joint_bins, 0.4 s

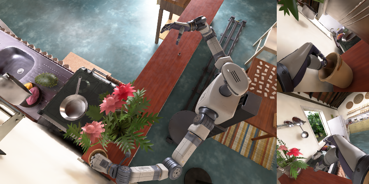R joints 89 47 -39 111 -99 53 -99, 503 -74 346, 13 94 -33, 92 1 39, 96, tips 15 -12 123, 21 106 124, 4 106 125, -13 107 122, -28 104 102. L joints 23 76 22 66 84 -58 -37, 525 745 107, 53 20 -82, -84 4 -54, 0, tips 15 -37 124, 17 -50 125, 6 -45 63, -10 -43 56, -22 -42 51. Torso joints 696. Base. Camera 293 646 1133, 21 -35 -91, -85 -52 0

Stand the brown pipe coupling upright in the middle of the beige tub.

128 128 128 128 128 128 128 255 128 128 128 128 128 128 128 128 128 128 128 128 128 128 128 218 126 34 101 106 97 125 0 128 128 128 128 128 128 128 128 128 128 128 128 128 128 128 128 128 128 128
